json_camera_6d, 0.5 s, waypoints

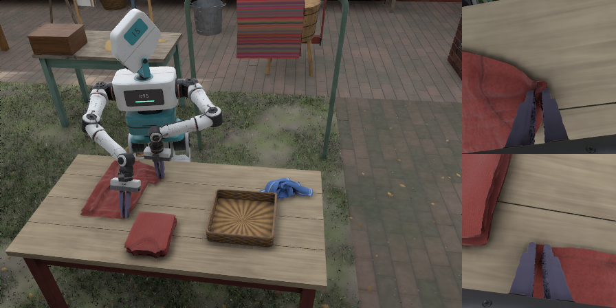R -493 281 1821, -7 98 16, -99 -9 11, 11. L -366 112 2047, 0 80 60, 99 9 -12, 11. Base. Camera 2106, -3 -80 -60
{"right": {"position": [-0.493, 0.281, 1.821], "rotation": [-0.124, 0.154, -0.980, -0.990, -0.091, 0.111], "gripper": 0.011}, "left": {"position": [-0.366, 0.112, 2.047], "rotation": [0.148, -0.597, 0.788, 0.989, 0.090, -0.117], "gripper": 0.011}, "base": [0.000, 0.000, 0.000]}

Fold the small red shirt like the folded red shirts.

{"right": {"position": [-0.501, 0.284, 1.824], "rotation": [-0.126, 0.166, -0.978, -0.990, -0.088, 0.113], "gripper": 0.005}, "left": {"position": [-0.374, 0.114, 2.050], "rotation": [0.148, -0.597, 0.789, 0.989, 0.091, -0.117], "gripper": 0.005}, "base": [0.000, 0.000, 0.000]}
